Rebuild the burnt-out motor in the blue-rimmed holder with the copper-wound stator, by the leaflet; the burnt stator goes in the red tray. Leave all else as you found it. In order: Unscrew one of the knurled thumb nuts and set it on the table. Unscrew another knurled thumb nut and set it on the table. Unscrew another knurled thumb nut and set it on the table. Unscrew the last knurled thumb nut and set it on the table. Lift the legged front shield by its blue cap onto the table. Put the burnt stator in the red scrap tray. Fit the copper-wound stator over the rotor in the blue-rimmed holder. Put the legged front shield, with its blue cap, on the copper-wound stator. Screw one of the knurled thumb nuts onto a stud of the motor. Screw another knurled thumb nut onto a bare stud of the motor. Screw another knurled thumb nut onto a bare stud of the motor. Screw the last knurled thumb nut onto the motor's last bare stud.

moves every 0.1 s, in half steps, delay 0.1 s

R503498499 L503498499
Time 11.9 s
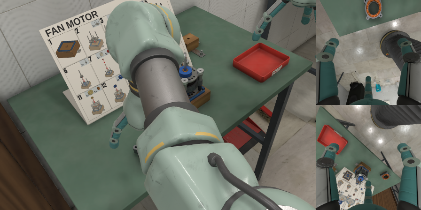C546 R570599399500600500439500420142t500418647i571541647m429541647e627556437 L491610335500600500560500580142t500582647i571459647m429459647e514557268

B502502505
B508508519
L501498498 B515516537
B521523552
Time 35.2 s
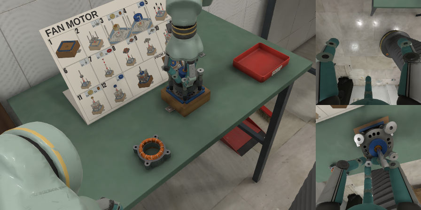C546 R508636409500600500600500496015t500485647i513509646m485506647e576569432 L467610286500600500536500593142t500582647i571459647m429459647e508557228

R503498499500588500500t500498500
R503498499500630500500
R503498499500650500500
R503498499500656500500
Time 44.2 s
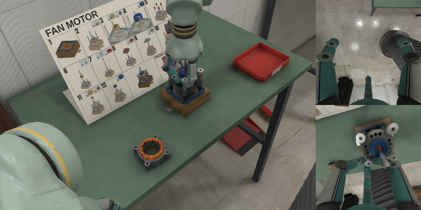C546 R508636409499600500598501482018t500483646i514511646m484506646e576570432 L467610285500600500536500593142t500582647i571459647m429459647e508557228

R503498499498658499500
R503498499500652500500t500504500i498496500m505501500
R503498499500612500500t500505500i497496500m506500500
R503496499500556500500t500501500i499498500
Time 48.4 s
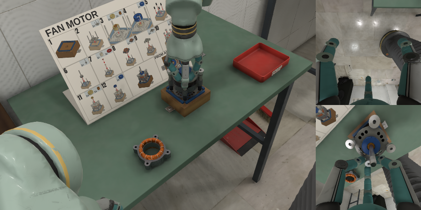C546 R508636409500600500574500433021t500482647i516510646m483508647e576572432 L467610286500600500536500593142t500582647i571459647m429459647e508557228

R503498499499602502500
R503498499500540500500t500505500i496497500m506498500
R503498499500464500500t500502499i495498498m504497498
R503500499500402500500t500506497i490496495m508494495
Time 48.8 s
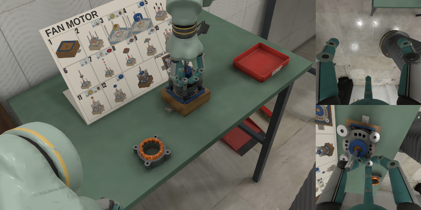C546 R508636410499600500532500405016t500485647i515508648m486508648e576573433 L467610286500600500536500593142t500582647i571459647m429459647e508557228

R503498499500364500500t500510495i486493492m512492492
R503498499500348500500t500510494m514493492
R503496499502342501500t500510495
R503496499502356501500t500506497i493494496m509496496
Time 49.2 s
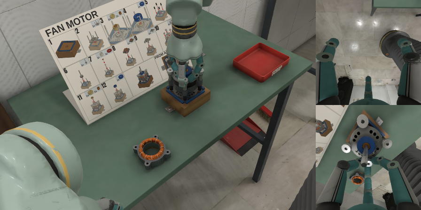C546 R508636409500600500580500441014t500486647i513509647m486506647e576571432 L467610286500600500536500593142t500582647i571459647m429459647e508557228

R503496499502398501500t500501500i498499499m502499499
R503496499500460500500t500499500i501500500m499500500
R503498499500536500500t500498500i502501500m498501500
R503498499500598500500t500497500i503501500m498502500
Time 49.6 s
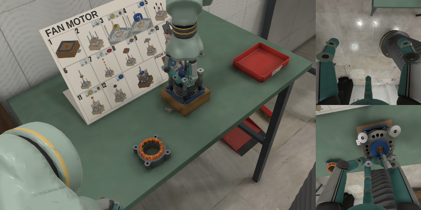C546 R508636409499600500600501497017t500484647i514510647m484507647e576569432 L467610286500600500536500593142t500582647i571459647m429459647e508557228

R503498499500636500500
R503498499500652500500t500498500i501500500
R503498499497658501500m500501500
R503498499499644502500t500506500i496496500m507498500
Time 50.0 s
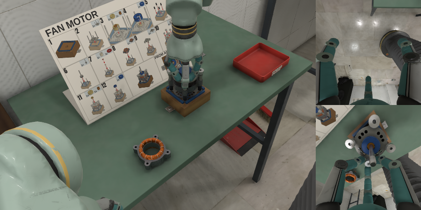C546 R508636409500600500574500433022t500481647i516511647m482508647e576572432 L467610286500600500536500593142t500582647i571459647m429459647e508557228

R503498499500602500500t500506500
R502496501500540500500t500506500i495497500m507497499
R503498499500464500500t500503498i496498498m505497497
R503498499500402500500t500507496i491495494m509494494
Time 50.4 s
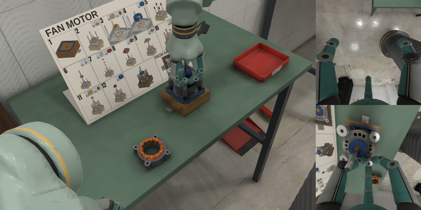C546 R508636409499600500533500406016t500485648i515508648m487508648e576573433 L467610286500600500536500593142t500582647i571459647m429459647e508557228

R503498499500364500500t500510494i486493491m513491491
R503496499502348501500i487492493m514492492
R503496499502342501500t500510495i488492493
R503496499502354501500t500506497i492494496m510496495
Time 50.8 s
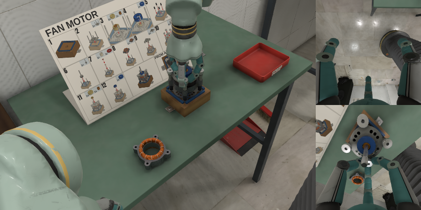C546 R508636409500600500580500441014t500486646i513509646m486506647e576571432 L467610286500600500536500593142t500582647i571459647m429459647e508557228

R503496499500398500500t500501499i498499499m502499499
R502496501500460500500t500499500i501501500m499501500
R502496501500536500500t500498500i502501500m498501500
R502496501500598500500t500498500i503501500m498501500
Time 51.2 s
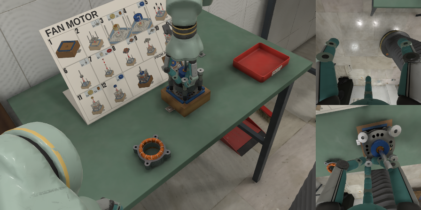C546 R508636409500600500600500499016t500485647i513510647m485507647e576569432 L467610286500600500536500593142t500582647i571459647m429459647e508557228

R503498499500636500500t500498500
R503498499500652500500i501500500m499501500
R504498500500658500500t500499500i500499500m500501500
R503498499499646502500t500505500i496496500m507498499
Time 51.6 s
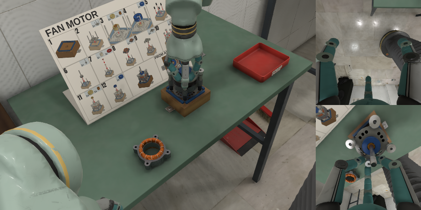C546 R508636409500600500581500442021t500482647i516511647m483508647e576571432 L467610286500600500536500593142t500582647i571459647m429459647e508557228

R503498499499602502500
R503498499500540500500t500505500i496497500
R503498499500464500500t500503499i495498498m504497498
R503498499500402500500t500506496i490496494m508494495
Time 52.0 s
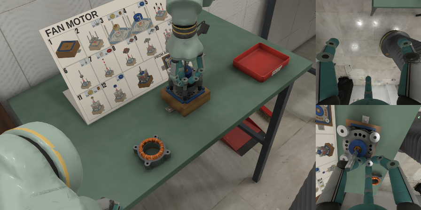C546 R508636410499600500532500405016t500485648i515508648m487508648e576573433 L467610286500600500536500593142t500582647i571459647m429459647e508557228

R503498499500364500500t500510494i486493492m513491492
R503498499500348500500m514493492
R503496499502342501500i489492493m514495492
R503496499502354501500t500506498i493494496m509497496
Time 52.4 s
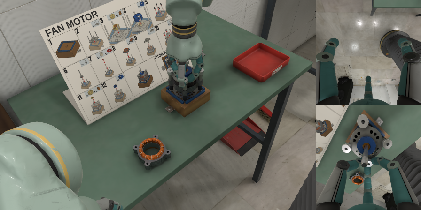C546 R508636409500600500586500450013t500486646i512509646m486505647e576570432 L467610286500600500536500593142t500582647i571459647m429459647e508557228

R503496499502398501500t500501499i498499499m502499499
R503496499500460500500t500499500i501501500m499501500
R503496499500536500500t500498500i502501500m498501500
R503498499500598500500t500498500i502501500
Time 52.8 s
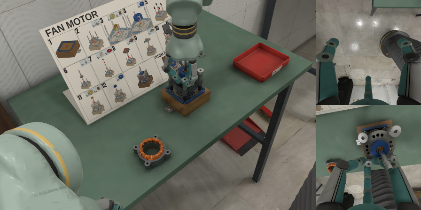C546 R508636409499600500600501499016t500485646i513510647m484506647e576569432 L467610285500600500536500593142t500582647i571459647m429459647e508557228

R503498499500636500500m499501500
R503498499498652499500
R504498500498658499500
R503498499499646502500t500505500i496496500m507499500
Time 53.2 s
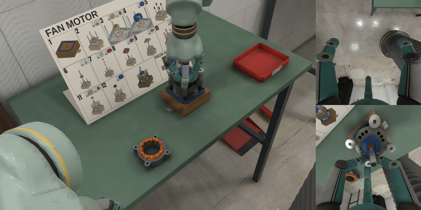C546 R508636409500600500581500442020t500483646i515511647m483507647e576571432 L467610286500600500536500593142t500582647i571459647m429459647e508557228

R503498499500602500500
R503498499500540500500t500499500i496496500m507498499
R503498499500464500500t500503498i495497497m504497497
R503498499500402500500t500507496i490495494m508494494
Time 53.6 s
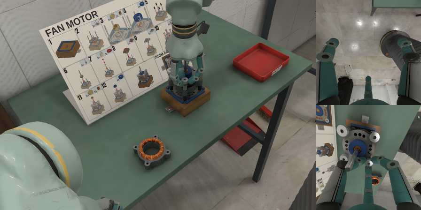C546 R508636409499600500532500405016t500484647i515509648m487508648e576573433 L467610286500600500536500593142t500582647i571459647m429459647e508557228

R503498499502364501500t500511495i487494492m513493492
R502496501502350501500t500510496i490493494m513495494
R503496499502352501500t500510496i489491494m514495493
R503496499500368500500
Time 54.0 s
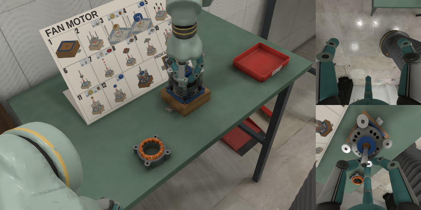C546 R508636409499600500580500440014t500486646i512510646m486505647e576571432 L467610286500600500536500593142t500582647i571459647m429459647e508557228

R503496499500410500500m515495493
Ri490490493
Rt500507497i493491495m512498495
Rt500506497i494492495m511498495
